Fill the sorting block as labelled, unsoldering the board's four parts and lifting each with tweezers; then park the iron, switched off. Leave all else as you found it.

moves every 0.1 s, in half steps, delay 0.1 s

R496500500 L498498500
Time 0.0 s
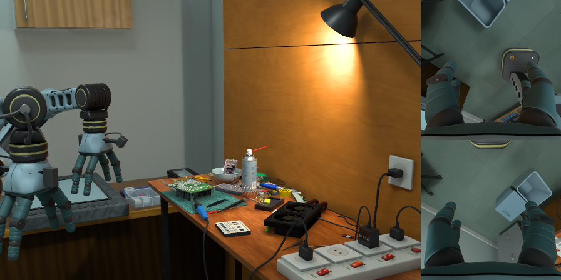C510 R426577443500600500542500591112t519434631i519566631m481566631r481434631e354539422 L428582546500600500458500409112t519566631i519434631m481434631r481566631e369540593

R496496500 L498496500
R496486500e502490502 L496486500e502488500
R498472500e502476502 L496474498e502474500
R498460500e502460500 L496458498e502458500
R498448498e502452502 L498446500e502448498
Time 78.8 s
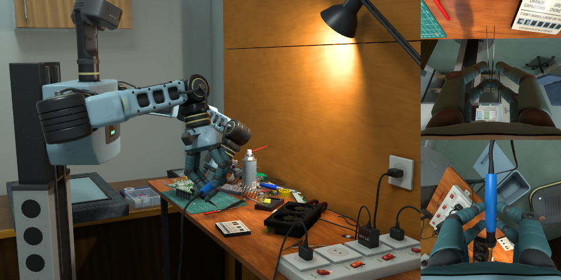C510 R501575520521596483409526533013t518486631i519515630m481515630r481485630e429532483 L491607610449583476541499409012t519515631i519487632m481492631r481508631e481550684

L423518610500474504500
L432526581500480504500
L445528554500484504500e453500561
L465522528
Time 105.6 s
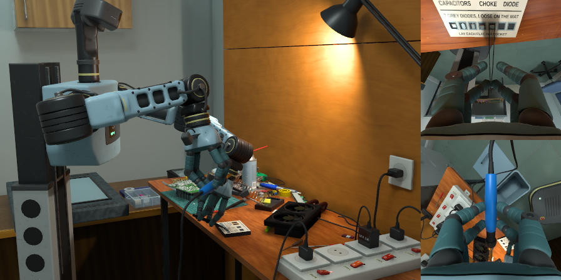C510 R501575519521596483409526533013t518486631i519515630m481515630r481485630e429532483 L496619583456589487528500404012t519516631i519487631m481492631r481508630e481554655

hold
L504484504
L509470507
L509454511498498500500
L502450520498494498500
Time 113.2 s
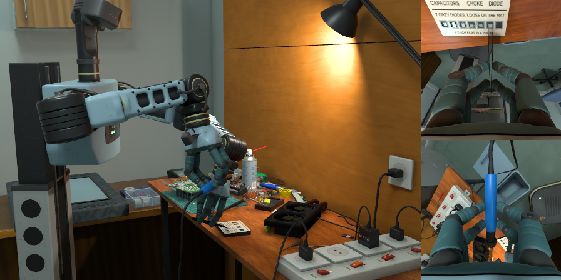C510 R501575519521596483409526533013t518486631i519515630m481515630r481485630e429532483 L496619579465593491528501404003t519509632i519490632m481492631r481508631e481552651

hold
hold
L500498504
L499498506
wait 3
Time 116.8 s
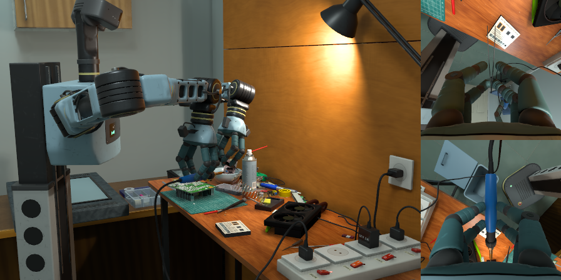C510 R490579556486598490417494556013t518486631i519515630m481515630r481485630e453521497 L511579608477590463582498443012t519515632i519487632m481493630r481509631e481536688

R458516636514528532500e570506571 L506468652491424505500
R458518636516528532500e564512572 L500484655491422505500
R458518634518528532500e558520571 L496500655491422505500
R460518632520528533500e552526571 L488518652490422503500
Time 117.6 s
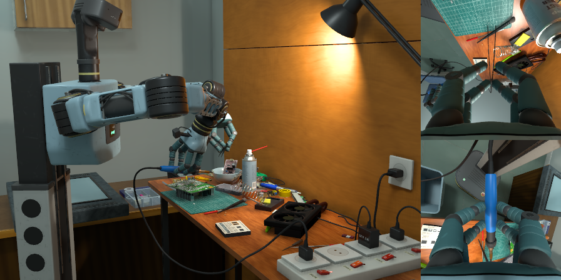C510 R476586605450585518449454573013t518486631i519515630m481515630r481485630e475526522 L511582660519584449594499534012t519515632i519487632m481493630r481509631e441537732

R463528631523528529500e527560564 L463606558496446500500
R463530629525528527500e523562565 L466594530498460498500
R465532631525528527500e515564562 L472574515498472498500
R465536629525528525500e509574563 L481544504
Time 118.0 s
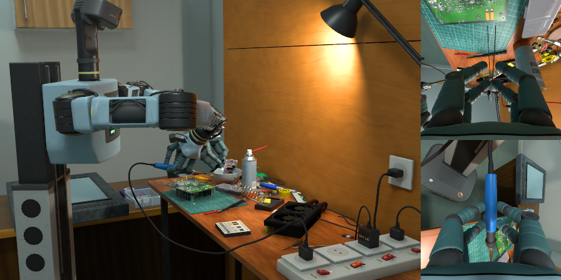C510 R469590628441572537470438573013t518486631i519515630m481515630r481485630e481535534 L506599671535582455579500561012t519515632i519487632m481493630r481509631e424539736

R467540627523528525500e503578565 L490518501500494500500
R472542618524526523500e497576564
R478548604522526519500
R487548579520522514500 L498498498
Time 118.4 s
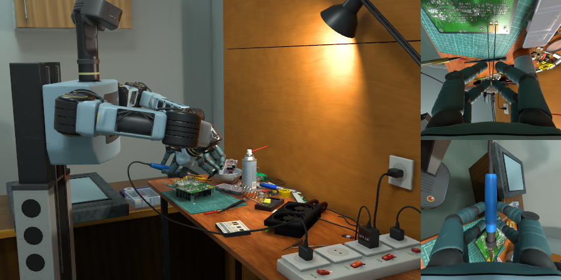C510 R464597651438556554491426566013t518486631i519515630m481515630r481485630e482548547 L504603672537582456576500565012t519515632i519487632m481493630r481509631e422540737

R494544554517518512500
R499530528
hold
R500504502502504500500
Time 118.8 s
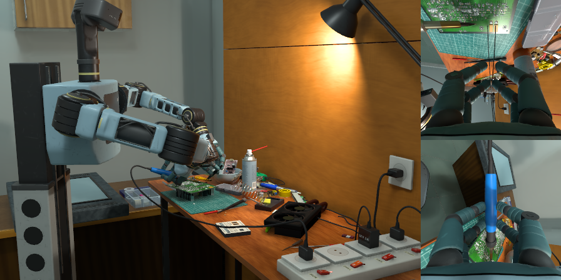C510 R463604661439547564502420560013t518486631i519515630m481515630r481485630e479559553 L505603672537582456576500565012t519515632i519487632m481493630r481509631e422540737

hold
hold
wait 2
R498498496 L498498496
R499498494 L497498494
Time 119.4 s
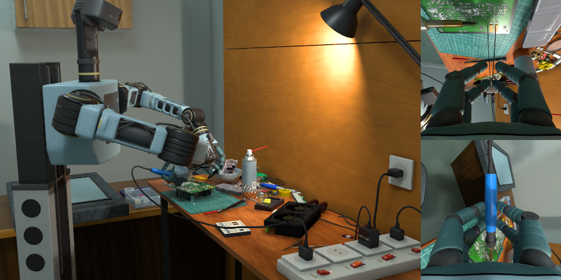C510 R463604661440546565503420560013t518486631i519515630m481515630r481485630e479560553 L505603672537582456576500565012t519515632i519487632m481493630r481509631e422540737

hold
hold
hold
R502502502 L505510493
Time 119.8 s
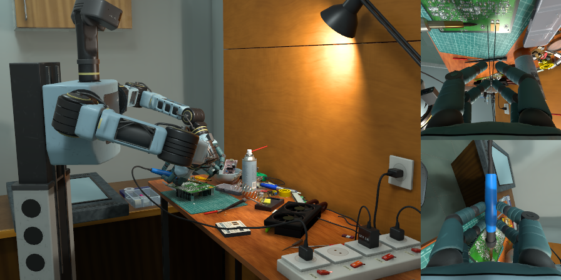C510 R463604660440546565503420560013t518486631i519515630m481515630r481485630e479560552 L504603671537582456576500565012t519515632i519487632m481493630r481509631e422540736

R507504505 L510520487
R513506508 L512526483
R515506508 L510524485
R513506508 L508520487
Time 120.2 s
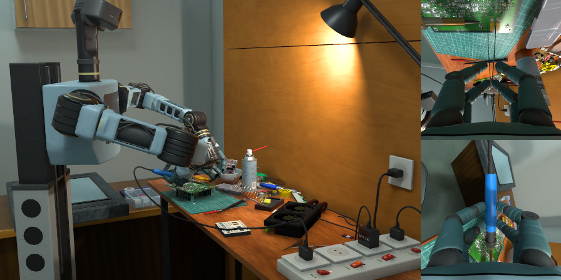C510 R465605662440546565503420560013t518486631i519515630m481515630r481485630e479560554 L506607669537582456576500565012t519515632i519487632m481493630r481509631e425541736

R509504505500502498500 L506518487
R506504503
hold
R500500498
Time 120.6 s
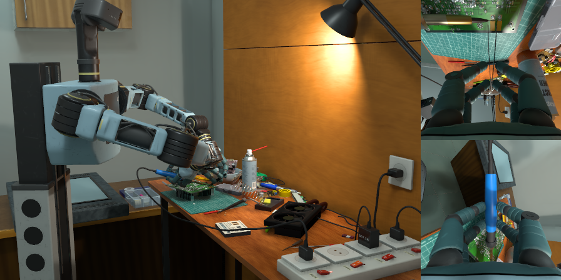C510 R467606663440547565503420560013t518486631i519515630m481515630r481485630e478561556 L507610667537582456576500565012t519515632i519487632m481493630r481509631e429542735

L498498498
hold
Lt500498499i500501499m500501499r500497499
Rt501523489i499461472m499461473r499539470 Lt500495499i500504499m500502499r500495498
Lm500503499r500494499
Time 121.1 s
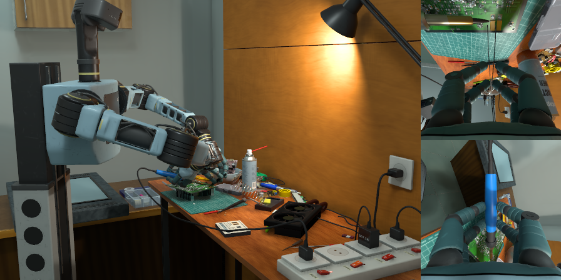C510 R467606663441547565503420560013t518486631i519515630m481515630r481485630e478561556 L508610667537582456576500565010t519514631i519487631m481492631r481509631e429542735

Lm500505498
Lt500498500m500507497r500494498
Lt500497500i500502500r500492497
Lt500496500i500503500m500508497
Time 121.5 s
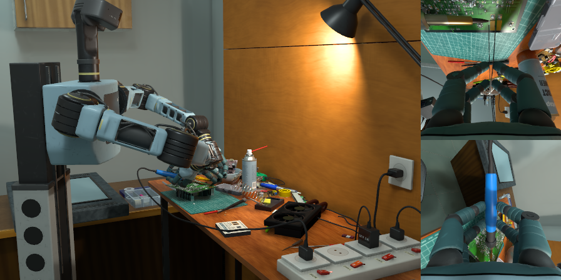C510 R467606663441547565503420560013t519486631i519515630m481515630r481485630e478561555 L508610667537582456576500565005t519511631i519490631m481492631r481508631e429542735

hold
hold
Lt500500498i500501499m500504498r500498498
Lm500506497
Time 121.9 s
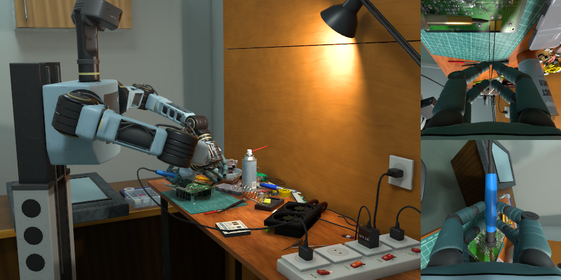C510 R467606663441547565503420560013t519486631i519515630m481515630r481485630e478561555 L508610667537582456576500565003t519510632i519490632m481491631r481507631e429542735

Lm500508497
Li500501499m500508497r500496498
Lt500497499m500508497r500493497
Lt500495500r500492497
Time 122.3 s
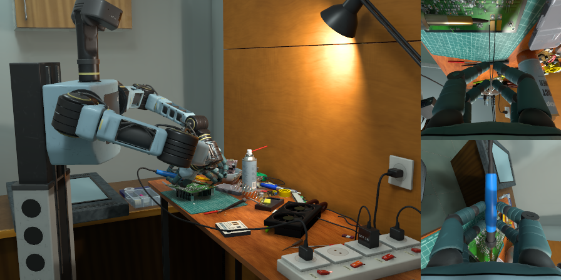C510 R467606663441547565503420560013t519486631i519515630m481515630r481485630e478561555 L508610667537582456576500565004t519511630i519490631m481493630r481509631e429542735

hold
hold
Lt500499499i500500501m500502499r500497499
Lm500503499r500495499
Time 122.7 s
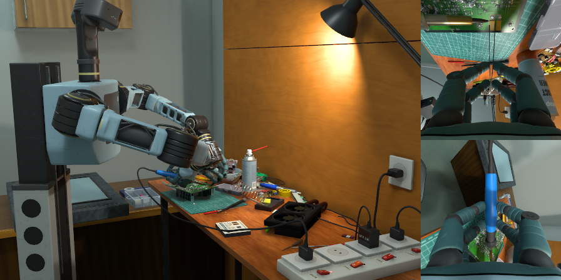C510 R467606663441547565503420560013t519486631i519515630m481515630r481485630e478561555 L508610667537582456576500565003t519510632i519490631m481492631r481508631e429542735

Li500501501m500505498r500494499
Li500502500m500507497r500493498
Lt500498500i500503500m500508497r500492497
Lt500497500i500504499
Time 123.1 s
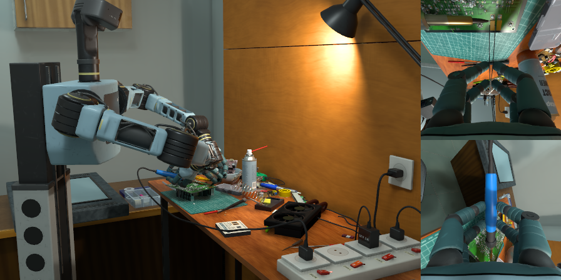C510 R467606663441547565503420560013t519486631i519515630m481515630r481485630e478561555 L508610667537582456576500565004t519510631i519490632m481491631r481508631e429542735

hold
hold
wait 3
R498502500502500500500
R500506500 L498500498
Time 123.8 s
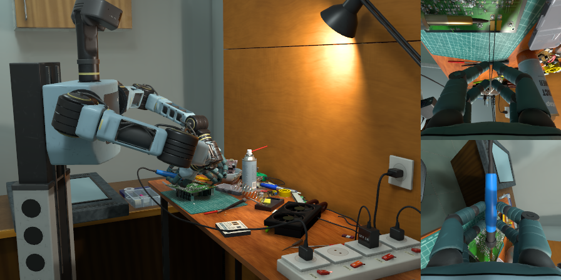C510 R467606663441547565503420560013t519486631i519515630m481515630r481485630e478561555 L508610667537582456576500565003t519510632i519491632m481491631r481508631e429542735

R500510500
R498510500
R498506498500500500500
R498502498
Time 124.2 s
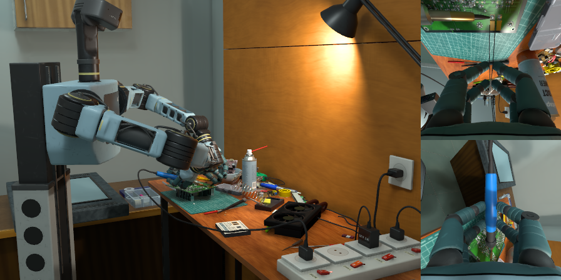C510 R467608663440546566503419559013t519486631i519515630m481515630r481485630e478563556 L508610667537582456576500565003t519510632i519491632m481491631r481508631e429542735

L498500498
hold
hold
hold
hold
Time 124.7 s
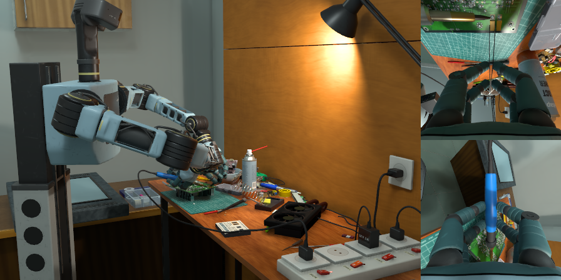C510 R468608663440546566502419559013t519486631i519515630m481516630r481485630e478563556 L508610667537582456576500565003t519510632i519491632m481491631r481508631e429542735

L498500498
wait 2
L500490496
L500480496
L500464496
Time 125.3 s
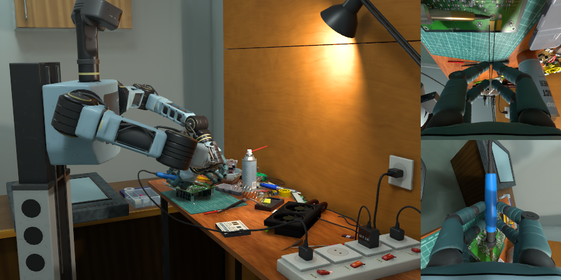C510 R468608663440546566502419559013t519486631i519515630m481516630r481485630e478563556 L508610667537582456576500565003t519510632i519490632m481492631r481508631e429542735

R496496498 L498454498t500500499i500499499m500504498r500498498
R485482490500500502500 L498448498i500497499m500505497
R472466481498500502500e511474477 L498452496t500499498i500496499m500506497r500498498
R471448458493494495500e519448462 L500468496i500498499m500508496r500496497
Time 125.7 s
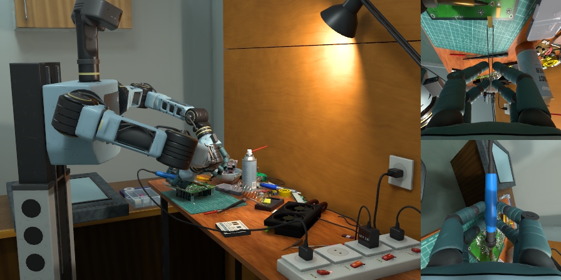C510 R466607662440546566503419559013t519486631i519515630m481515630r481485630e478563555 L508602667537582456576500565005t519510631i519488632m481492631r481509631e428541736

R477436437487486490500e521428456 L498484496i500501499r500493497
R497434409482480484500e518418446 Lt500499500i500503500r500492497
R511440387478476479500e511414437
R521450372476474477500e504416434
